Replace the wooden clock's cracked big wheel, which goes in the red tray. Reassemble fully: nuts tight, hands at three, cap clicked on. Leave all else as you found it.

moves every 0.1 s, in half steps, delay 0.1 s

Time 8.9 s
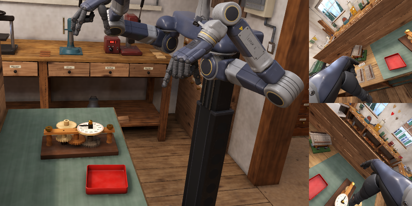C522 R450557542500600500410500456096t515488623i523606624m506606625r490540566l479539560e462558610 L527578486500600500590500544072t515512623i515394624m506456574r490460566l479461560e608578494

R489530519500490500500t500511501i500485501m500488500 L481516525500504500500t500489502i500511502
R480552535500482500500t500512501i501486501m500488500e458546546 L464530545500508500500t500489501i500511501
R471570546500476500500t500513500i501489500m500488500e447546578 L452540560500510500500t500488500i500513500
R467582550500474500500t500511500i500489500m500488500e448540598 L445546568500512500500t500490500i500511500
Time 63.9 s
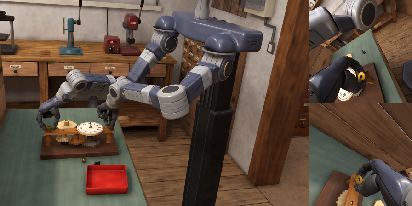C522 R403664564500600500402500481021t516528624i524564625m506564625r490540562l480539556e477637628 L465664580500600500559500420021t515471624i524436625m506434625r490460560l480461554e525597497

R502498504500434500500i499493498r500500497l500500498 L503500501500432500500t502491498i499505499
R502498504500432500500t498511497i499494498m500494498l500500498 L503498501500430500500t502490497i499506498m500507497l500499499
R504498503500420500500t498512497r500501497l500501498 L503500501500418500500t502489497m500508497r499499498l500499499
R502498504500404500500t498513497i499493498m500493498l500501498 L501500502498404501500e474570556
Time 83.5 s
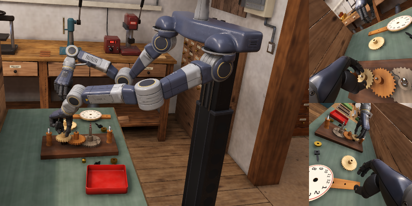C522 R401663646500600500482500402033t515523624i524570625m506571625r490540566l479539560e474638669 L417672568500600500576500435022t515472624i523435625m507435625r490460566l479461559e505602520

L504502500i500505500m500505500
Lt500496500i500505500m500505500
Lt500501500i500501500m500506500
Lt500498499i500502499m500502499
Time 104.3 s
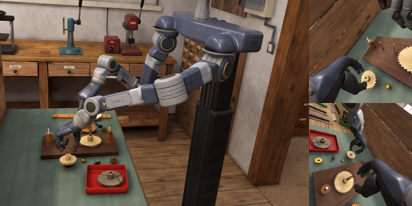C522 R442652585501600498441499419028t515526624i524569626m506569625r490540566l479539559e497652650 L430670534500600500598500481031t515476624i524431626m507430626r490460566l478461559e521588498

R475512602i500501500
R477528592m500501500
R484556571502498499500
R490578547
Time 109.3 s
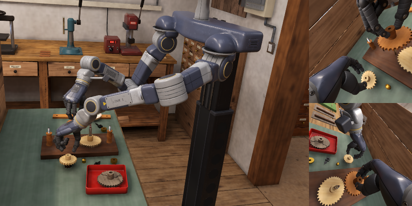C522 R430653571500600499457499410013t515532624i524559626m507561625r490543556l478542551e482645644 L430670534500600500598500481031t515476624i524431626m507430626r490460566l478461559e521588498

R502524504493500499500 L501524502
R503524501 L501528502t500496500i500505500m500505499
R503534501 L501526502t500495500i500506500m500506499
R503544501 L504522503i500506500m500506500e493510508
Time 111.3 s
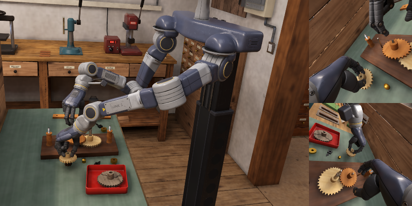C522 R425662585500600497466497406048t515516624i524578626m506578625r490541563l478540556e487648651 L430673534500600500598500481013t515468624i524441626m506440625r490459558l478459553e521588498

R467506599502476499500r500500502e478490531 L490408538500516500500t500486496r500499498l500499498
R468510597503476501500r500500501l500500502 L483418555500522500500
R470516596503476501500 L476448577500532500500
R467518595503478501500 L468476592500542500500r499498499e452522547
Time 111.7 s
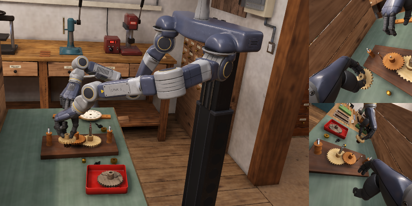C522 R418664607500600497484497401048t515515624i524579626m506578625r490540566l478540558e483646657 L426654544499600500595501468013t515468624i524441626m506440625r490458556l478458551e517583501

R467522595503478501500l501499501 L467496599500544500500e441534561
R469524594503478501500 L469498594500542500500e446536565
R471524593503478501500 L478500572500532500500e460526554
R470522591503478501500 L488498547501520502500
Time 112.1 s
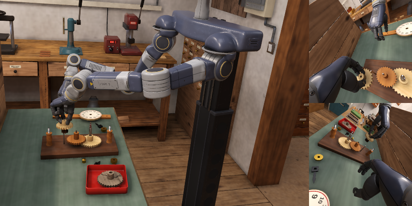C522 R410669627501600499501499400048t515515624i524579626m506578625r490540566l479539560e477641664 L419653564500600500580500440013t515468624i524441626m506440625r490457556l478458551e506589513

R474526587503478501500 L496496520501510502500
R478530576501480502500 L502498504
R486532547501486502500
R495530521
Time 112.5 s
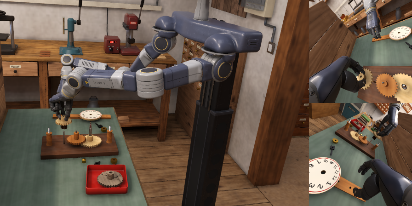C522 R404676645500600499516499401048t515515624i524579626m506578625r490540566l479539560e471635670 L417653568500600500576500435013t515468624i524441626m506440625r490457556l478458551e505590515

R500518504 L504498498
hold
hold
hold
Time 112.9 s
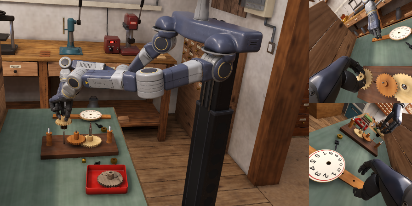C522 R404679647500600500517500401048t515515624i524579626m506578625r490540566l479539560e471635670 L417653568500600500576500435013t515468624i524441626m506440625r490457556l478458551e505590515

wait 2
R504498498 L504498498
R504498496 L505498497
L505498497
hold
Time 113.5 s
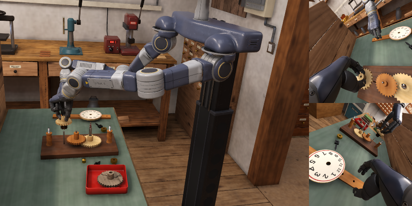C522 R404679646500600500517500401048t515515624i524579626m506578625r490540566l479539560e471635670 L418653568500600500576500435013t515468624i524441626m506440625r490457556l478458551e505590515

hold
hold
L502508499501500502500
L502516499504500503500
L504522498
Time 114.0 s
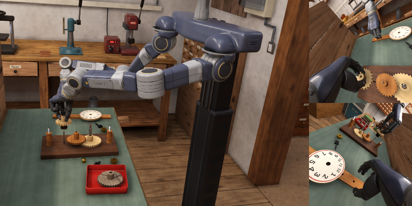C522 R404679646500600500517500401048t515515624i524579626m506578625r490540566l479539560e471635670 L417655568499600501576501435013t515468624i524441626m506440625r490457556l478458551e505591515

L504524498t499486496m500506498
L503534501
L503544501
L504550500
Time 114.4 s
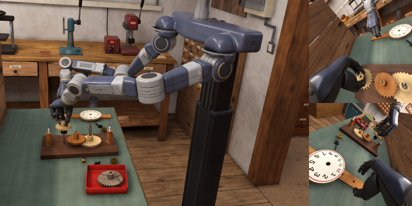C522 R404679646500600500517500401048t515515624i524579626m506578625r490540566l479539560e471635670 L417662568499600502576502435013t514468624i524441626m506440625r490457556l478458551e505597516

L504550498e497528517
L504540498e496520515
L504526498t501490497i499506498m500506498
L504512498500502500500t500497499i500502499m500502499
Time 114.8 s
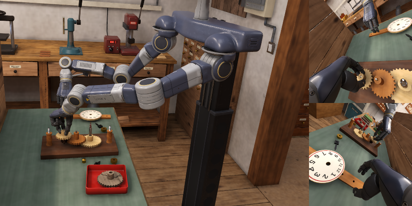C522 R404679646500600500517500401048t515515624i524579626m506578625r490540566l479539560e471635670 L417671568499600502576502435013t513468624i524441626m506440626r490457556l478458551e505601519

Lt500501500i500499500m500499500
Lt500502500i500498500m500498500
L504494498t500503500i499497500m500496500
L504482498t500504500i499496500m500496500
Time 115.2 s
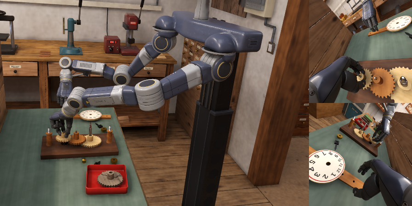C522 R404679646500600500517500401048t515515624i524579626m506578625r490540566l479539560e471635670 L417673568499600502575502434017t513471624i524439626m506438626r490457556l478458551e505602519

L503466501i499493500m500496500r500501502l500501501
L503452501t501510500i500487500m500489500r501504504l501503503
L507448510498502501500t501512500i500486500m500487500r500501505l500501504
L524466553498512501500t501509500r500501503l501501503e493474504
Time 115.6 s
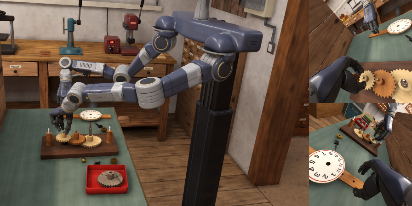C522 R404679646500600500517500401048t515515624i524579626m506578625r490540566l479539560e471635670 L417665568499600502575502434034t514478624i523429626m506429626r490459558l478460553e505597517

L542486597500524500500r500499505l500499504e484486522
R503498501 L548498613500526500500l501501504
L546500605500524500500l501501504
L544502596500522500500r500500502
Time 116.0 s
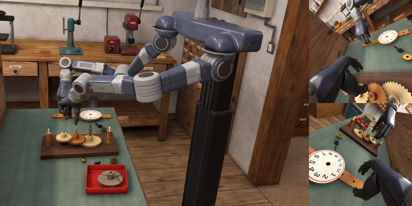C522 R404679646500600500517500401048t515515624i524579626m506578625r490540566l479539560e471634670 L425662588499600501564502423048t514484624i523422626m506422626r490459564l479461558e502595522

L542504593500522500500l500500501e480502541
L540508594500522500500r500501501e478502549
L540512594500522500500r500501501e479508556
L541516596500522500500
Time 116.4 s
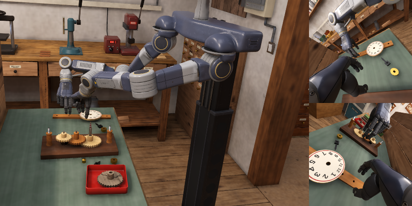C522 R404679646500600500517500401048t515515624i524579626m506578625r490540566l479539560e471635670 L434664609499600501550501414048t515484624i523422626m506422626r490459566l479461559e497596532

L541520596500520500500
L540522594500520500500
L540520592500522500500
L541522591500522500500e492514578
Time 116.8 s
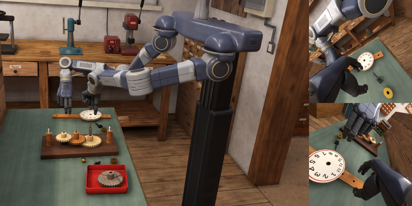C522 R404679646500600500517500401048t515515624i524579626m506578625r490540566l479539560e471634669 L442668630500600500536500407048t515484624i523422626m506422626r490460566l479461560e495600547

L541522591500520500500
L538524588500520500500
L535530579500520500500
L525532550501512502500
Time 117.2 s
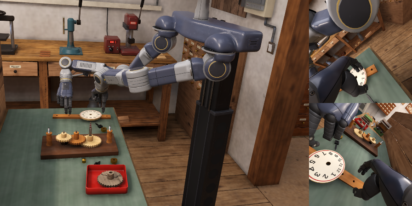C522 R404679646500600500517500401048t515515624i524579626m506578625r490540566l479539560e471635669 L450674650501600500520500402048t515484624i523422626m506422626r490460566l479461560e496604564

L513530521
L504518503
hold
hold
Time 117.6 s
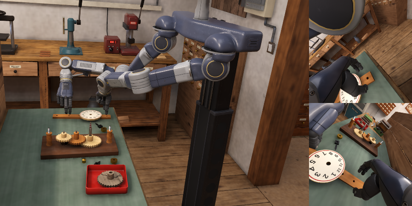C522 R404679646500600500517500401048t515515624i524579626m506578625r490540566l479539560e471635669 L452680654500600500517500401048t515484624i523422626m506422626r490460566l479461560e497607568

L504498500
hold
hold
R503506501 L504506498500502500500
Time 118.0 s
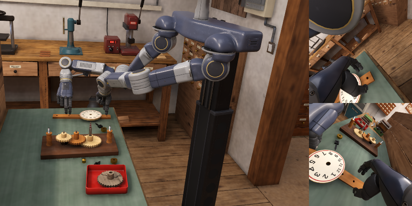C522 R404679646500600500517500401048t515515624i524579626m506578625r490540566l479539560e471635669 L452680655500600500517500401048t515484624i523422626m506422626r490460566l479461560e497607568

R503516501500502500500 L501516497
R502524499 L502524499
R502526499t500504501i500495500m500496500 L504526498t500496500i500505499m501505499
R502524499t500505501i500494500m500495500 L504524498t500495500i500506499
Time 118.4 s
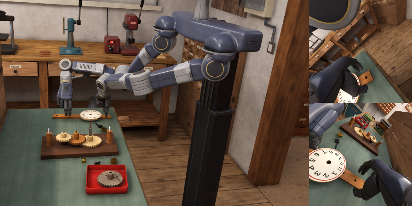C522 R404684647500600500516500401048t515515624i524578626m506578625r490540566l479539560e471635669 L452684654500600500516500401048t515484624i523422626m506422626r490460566l479461560e499610570

R504520498t500505500i500494500m500495500 L504518498i500505500m500505500
Rt500505500i500494500m500495500 L504510498t500496500i500504500m500504500
Rt500505500i500494500m500495500 Lt500496500i500504500m500504500
R503498501t500504500i500494500m500495500 Lt500496500i500505500m500505500
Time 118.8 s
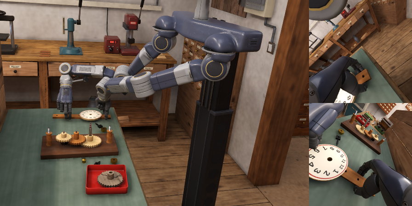C522 R404687646500600500516500401035t515521625i524571626m506571625r490540566l479539560e471635669 L452687654500600500516500401036t515479624i523428625m506428625r490460566l479461560e500611572

Rt500499500i500499500m500495500 Lt500501500m500505500
Rt500506499i499496499m500498499 Lt501496500i500501500m500501500
Rt501513497i499494498m500497498r500500497l500500498 Lt501490498i500502499m500502499r500500498l500500498
Rt501518496i499492498m500496498l501500497 Lt502483497i500504499m500504498r500500497l501500497
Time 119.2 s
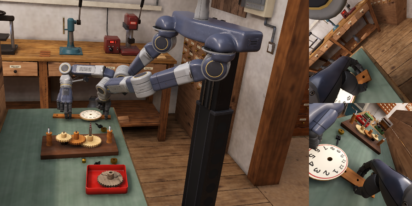C522 R404687647500600500516500401033t515521625i524569626m506569625r490540566l479539560e471635669 L452687654500600500516500401034t515479625i524431626m506430626r490460566l479461559e500611572

Rm500495498r500500497 Li499506499m500506498r500500497
Ri499491498m499494498r500500497l501501497 Lt501485497i499508499m499508498r500500497l501499497
R504494498r500500497 L504496498t501486497i499509498r500500497
R504486498r500500497l500500498 L504486498r500500497l500500498
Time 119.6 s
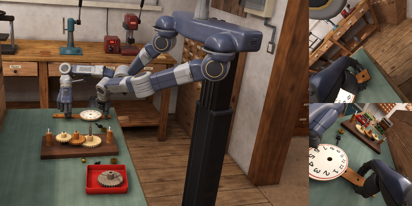C522 R404687647500600500516500401031t515523624i524569626m506569625r490540562l479540556e471635669 L452687654500600500516500401031t515476624i524430626m506430625r490460562l479460556e500611571

R504472498r500500497l500500498 L504472498i499508498m500508497r500500497l500500498e490480494
R504450498 L504450498
R504434491r500501498l500501498 L504434491r500499497l500499498
R509436460 L510436462
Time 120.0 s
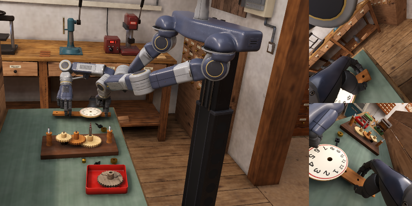C522 R404680646500600500516500401031t515523624i524569626m506569625r491540559l479540553e471634669 L452680654500600500516500401031t515477625i523431625m506431625r490460559l479460553e497605567

R513446428500498500500 L515446432500498500500e483468412
R516454411502496499500r499501499l500501499 L517454418r499499499l500499499e491470406
R516458411 L516458416499498498500e501474412
R516460416500498500500 L516460420499496498500e506476419
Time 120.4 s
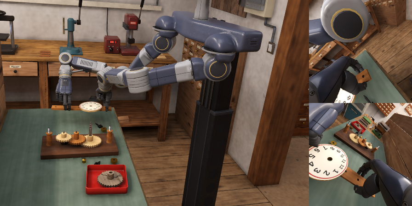C522 R406669631500600501518501402031t515523624i524569626m506569625r490541557l479541552e470636663 L454669640500600500517500402031t515477625i523431625m506431625r490459557l478459552e495599546

R518460419498498501500r500501499l500501499 L518460424r500499499e511476423
R517460418498496501500 L518460424500498500500e516478425
R518460415 L516460420500498500500e521480427
R516466411500498500500 L516466416e527484428
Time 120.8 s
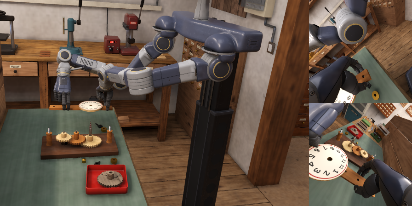C522 R409660613500600500520500402031t515523624i524569626m506569625r490542556l478542551e468635657 L457660623500600500520500402031t515477625i523431625m506431625r490458556l478459551e498593529

R516470411500498500500 L518472415500498500500
R518476411500496500500 L518478415500496500500
R517482409 L518482415e543496434
R517490409498498501500 L518488415499498498500e544494440
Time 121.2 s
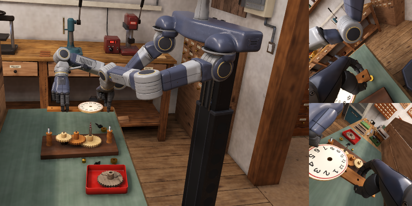C522 R412655594500600501522500402031t515523624i524569626m506569625r490542556l478542551e465632648 L460655604499600500522500402031t515477625i523431625m506431625r490458556l478459551e507592513

R518494411498498501500 L518494415499498498500e549502442
R517496413500496500500 L517498418500498500500e548504449
R516498420 L515498428500498500500
R511498443 L512498447497498499500
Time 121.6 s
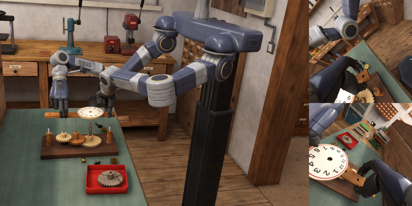C522 R415654574501600501524501403031t515523624i524569626m506569625r490542556l478542551e464629639 L463654586500600500524501403031t515477625i523431625m506431625r490458556l478459551e518592501

R508498467 L509500469
R504498487 L504500487
L502498499500500500500
R501498502498498501500
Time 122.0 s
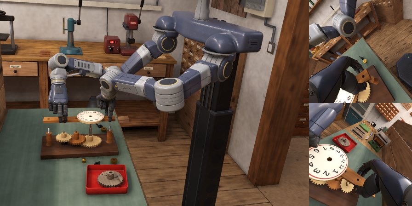C522 R417654567500600501524500403031t515523624i524569626m506569625r490542556l478542551e463628636 L464654579500600500524500403031t515477625i523431625m506431625r490458556l478459551e521592499

L503500501
R503498501
R503500501
R503508501 L504508503
